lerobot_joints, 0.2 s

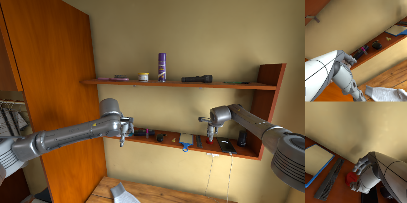R joints 90 27 -72 24 -106 56 -153, 915 -155 38, 5 -1 -100, 99 -14 5, 31, tips 15 27 134, 26 74 135, 7 73 136, -11 44 71. L joints 64 70 -49 117 55 -81 65, 689 302 105, 9 1 -100, -99 -9 -9, 104, tips 9 11 133, 26 -112 135, 7 -112 135, -11 -43 72. Torso joints 889. Camera 149 25 457, 94 24 -26, 25 -97 0
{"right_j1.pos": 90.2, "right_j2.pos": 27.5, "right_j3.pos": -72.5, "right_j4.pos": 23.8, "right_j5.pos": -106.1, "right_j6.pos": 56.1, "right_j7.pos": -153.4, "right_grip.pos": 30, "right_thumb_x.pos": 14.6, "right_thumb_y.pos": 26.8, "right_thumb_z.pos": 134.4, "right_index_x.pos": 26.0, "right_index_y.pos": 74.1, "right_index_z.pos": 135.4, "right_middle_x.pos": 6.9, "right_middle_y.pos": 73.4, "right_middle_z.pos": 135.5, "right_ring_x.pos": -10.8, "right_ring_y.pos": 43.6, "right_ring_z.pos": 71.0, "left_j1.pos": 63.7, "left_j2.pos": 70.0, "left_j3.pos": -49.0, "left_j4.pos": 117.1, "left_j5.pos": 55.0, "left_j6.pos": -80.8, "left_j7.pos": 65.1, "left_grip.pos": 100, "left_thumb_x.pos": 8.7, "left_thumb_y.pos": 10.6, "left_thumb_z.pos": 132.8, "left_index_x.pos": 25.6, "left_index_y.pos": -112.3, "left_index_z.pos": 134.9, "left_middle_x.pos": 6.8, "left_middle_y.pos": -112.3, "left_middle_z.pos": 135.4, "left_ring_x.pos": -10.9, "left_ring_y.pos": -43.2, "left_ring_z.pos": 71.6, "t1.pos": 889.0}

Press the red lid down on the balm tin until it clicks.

{"right_j1.pos": 90.2, "right_j2.pos": 27.5, "right_j3.pos": -72.5, "right_j4.pos": 23.7, "right_j5.pos": -106.1, "right_j6.pos": 56.1, "right_j7.pos": -153.4, "right_grip.pos": 13, "right_thumb_x.pos": 16.7, "right_thumb_y.pos": 36.9, "right_thumb_z.pos": 134.4, "right_index_x.pos": 26.0, "right_index_y.pos": 65.4, "right_index_z.pos": 135.4, "right_middle_x.pos": 6.9, "right_middle_y.pos": 65.4, "right_middle_z.pos": 135.5, "right_ring_x.pos": -10.7, "right_ring_y.pos": 43.6, "right_ring_z.pos": 70.3, "left_j1.pos": 63.7, "left_j2.pos": 70.0, "left_j3.pos": -49.0, "left_j4.pos": 117.1, "left_j5.pos": 55.0, "left_j6.pos": -80.8, "left_j7.pos": 65.1, "left_grip.pos": 100, "left_thumb_x.pos": 8.8, "left_thumb_y.pos": 10.7, "left_thumb_z.pos": 133.2, "left_index_x.pos": 25.5, "left_index_y.pos": -112.5, "left_index_z.pos": 134.5, "left_middle_x.pos": 6.7, "left_middle_y.pos": -112.5, "left_middle_z.pos": 135.3, "left_ring_x.pos": -11.0, "left_ring_y.pos": -43.3, "left_ring_z.pos": 70.9, "t1.pos": 889.0}
